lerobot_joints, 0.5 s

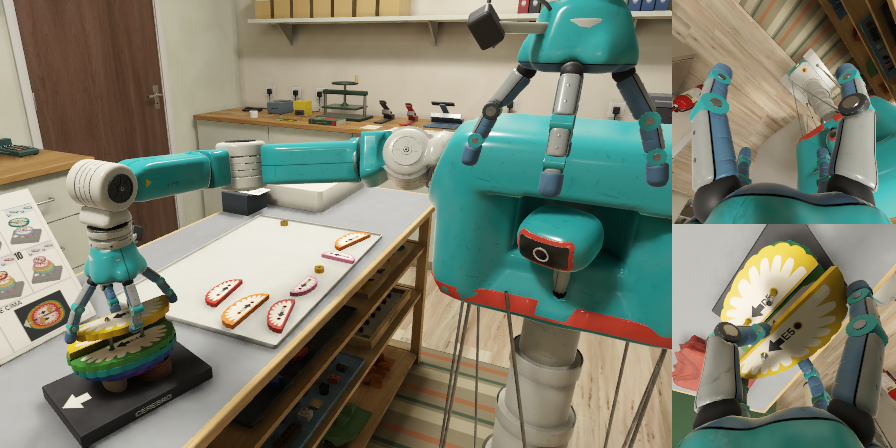R joints 34 81 -23 78 -97 96 108, 430 -591 151, 0 -1 -100, 29 96 -1, 46, tips 0 -28 122, 81 0 119, 0 32 122, -78 0 120. L joints 123 19 -62 55 -68 114 -20, 418 -18 457, 0 0 -100, 0 -100 0, 126, tips 0 73 123, 73 0 123, 0 -73 123, -73 0 123. Torso joints 415. Base. Camera 865 -6 550, -84 -42 -35, -45 89 1
{"right_j1.pos": 33.8, "right_j2.pos": 81.1, "right_j3.pos": -22.6, "right_j4.pos": 78.0, "right_j5.pos": -96.8, "right_j6.pos": 96.5, "right_j7.pos": 108.1, "right_grip.pos": 37, "right_thumb_x.pos": 0.0, "right_thumb_y.pos": -27.6, "right_thumb_z.pos": 121.9, "right_index_x.pos": 81.0, "right_index_y.pos": 0.0, "right_index_z.pos": 118.8, "right_middle_x.pos": 0.0, "right_middle_y.pos": 32.0, "right_middle_z.pos": 122.2, "right_ring_x.pos": -77.6, "right_ring_y.pos": 0.0, "right_ring_z.pos": 120.5, "left_j1.pos": 123.4, "left_j2.pos": 19.4, "left_j3.pos": -62.4, "left_j4.pos": 54.9, "left_j5.pos": -68.4, "left_j6.pos": 113.9, "left_j7.pos": -19.8, "left_grip.pos": 100, "left_thumb_x.pos": 0.0, "left_thumb_y.pos": 72.7, "left_thumb_z.pos": 123.1, "left_index_x.pos": 72.8, "left_index_y.pos": 0.0, "left_index_z.pos": 123.1, "left_middle_x.pos": 0.0, "left_middle_y.pos": -72.8, "left_middle_z.pos": 123.1, "left_ring_x.pos": -72.8, "left_ring_y.pos": 0.0, "left_ring_z.pos": 123.1, "t1.pos": 415.0, "forward.pos": 0.0, "left.pos": 0.0, "turn_left.pos": 0.0}

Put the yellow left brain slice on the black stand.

{"right_j1.pos": 33.7, "right_j2.pos": 80.8, "right_j3.pos": -22.7, "right_j4.pos": 77.9, "right_j5.pos": -96.9, "right_j6.pos": 96.3, "right_j7.pos": 108.0, "right_grip.pos": 25, "right_thumb_x.pos": 0.0, "right_thumb_y.pos": 5.1, "right_thumb_z.pos": 102.2, "right_index_x.pos": 76.6, "right_index_y.pos": 0.0, "right_index_z.pos": 121.0, "right_middle_x.pos": 0.0, "right_middle_y.pos": -14.9, "right_middle_z.pos": 89.3, "right_ring_x.pos": -75.3, "right_ring_y.pos": 0.0, "right_ring_z.pos": 121.5, "left_j1.pos": 123.4, "left_j2.pos": 19.5, "left_j3.pos": -62.4, "left_j4.pos": 55.0, "left_j5.pos": -68.4, "left_j6.pos": 113.9, "left_j7.pos": -19.7, "left_grip.pos": 100, "left_thumb_x.pos": 0.0, "left_thumb_y.pos": 72.7, "left_thumb_z.pos": 123.1, "left_index_x.pos": 72.8, "left_index_y.pos": 0.0, "left_index_z.pos": 123.1, "left_middle_x.pos": 0.0, "left_middle_y.pos": -72.8, "left_middle_z.pos": 123.1, "left_ring_x.pos": -72.8, "left_ring_y.pos": 0.0, "left_ring_z.pos": 123.1, "t1.pos": 414.9, "forward.pos": 0.1, "left.pos": -0.1, "turn_left.pos": 0.0}
